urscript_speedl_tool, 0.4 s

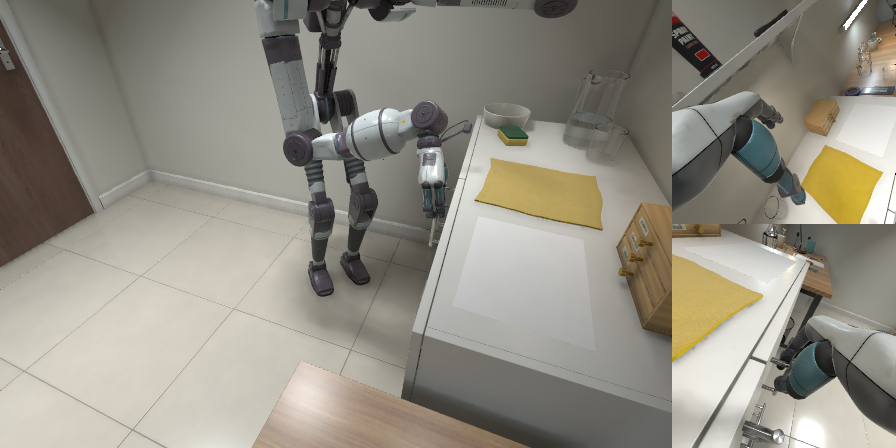R 279 556 846, 24 96 -11, -40 -1 -92, 15, tips 22 39 153, 30 72 155, 6 77 154. L 482 7 877, 9 99 -15, -49 17 85, 119, tips 22 14 152, 30 -130 154, 6 -130 154. Camera 1333, -1 58 81, 100 2 0

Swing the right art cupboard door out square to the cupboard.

speedl(in_tool([0.000, 0.000, 0.000, 0.00, 0.00, 0.00]), a=5) # right
rq_move(255) # right
set_thumb([-0.002, 0.014, 0.000]) # right
set_index([0.000, -0.013, -0.002]) # right
set_middle([0.000, -0.014, 0.000]) # right
speedl(in_tool([0.000, 0.000, 0.000, 0.00, 0.00, 0.00]), a=5) # left
rq_move(0) # left
set_thumb([0.000, 0.000, 0.000]) # left
set_index([0.000, 0.000, 0.000]) # left
set_middle([0.000, 0.000, 0.000]) # left
